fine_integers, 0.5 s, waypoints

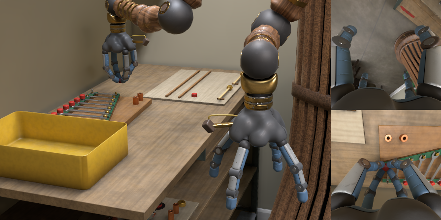R 383 -674 105, -1 1 -100, 100 1 -1, 17, tips 0 -18 178, 18 -1 178, 0 18 178, -18 0 179. L 477 328 105, 0 0 -100, 44 -90 0, 195, tips 0 110 179, 110 0 179, 0 -110 179, -110 0 179. Base. Camera 1157 1236 653, -43 -85 -32, -89 46 -2
38276,-67411,10537,-21989,-22243,-16,1657,0,-1845,17809,1781,-61,17840,18,1772,17809,-1842,12,17907,47680,32814,10493,30582,7116,-80,19540,0,10971,17885,10981,0,17880,-2,-10982,17879,-10983,0,17879,0,0,0

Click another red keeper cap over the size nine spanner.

48573,-71497,8900,-22068,-22339,-12,191,0,-1384,17515,853,-13,17353,-7,990,17378,-900,14,17451,47671,32822,10481,30585,7115,-80,19540,0,10971,17885,10981,0,17880,-2,-10982,17879,-10983,0,17879,1,-14,-1
